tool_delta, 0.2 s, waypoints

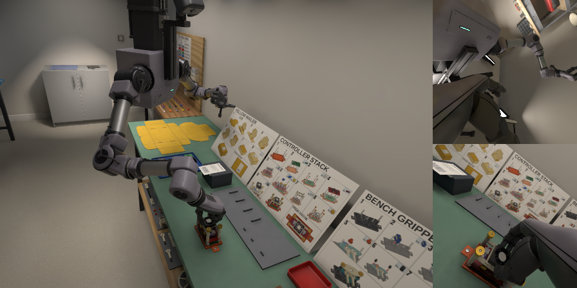R 20 647 695, 0 100 3, 90 -2 44, 35, tips 15 22 124, 23 72 125, 5 72 125, -12 43 55, -28 39 51. L 70 378 1257, 50 -18 -85, 83 39 40, 96, tips 15 12 123, 26 -105 124, 5 -106 125, -16 -106 122, -40 -102 103. Base. Camera 727, 3 44 90, 100 -7 0

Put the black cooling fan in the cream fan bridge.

R500500501499499500485t501515497i499493499m500493498r500500500l500500500 L500500500t500500500i500500500m500500500 B500500500
